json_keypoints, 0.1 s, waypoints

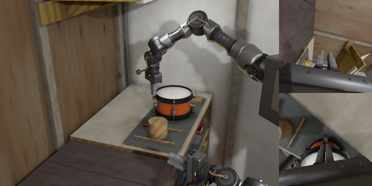R 410 -690 150, 0 0 -100, 13 -99 0, 4. L 618 -36 189, 51 -86 -2, 1 -1 100, 14. Camera 1016 764 821, -31 -87 -39, -94 35 -3
{"right": {"points": [409.7, -690.5, 269.6, 408.0, -678.2, 149.6, 411.1, -702.3, 149.5]}, "left": {"points": [557.5, 67.7, 191.3, 618.5, -36.0, 206.0, 618.1, -35.6, 172.5]}}

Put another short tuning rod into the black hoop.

{"right": {"points": [408.9, -690.0, 265.7, 407.9, -679.7, 145.7, 409.5, -699.9, 145.7]}, "left": {"points": [556.6, 67.8, 191.4, 618.0, -35.7, 205.7, 617.6, -35.1, 172.2]}}
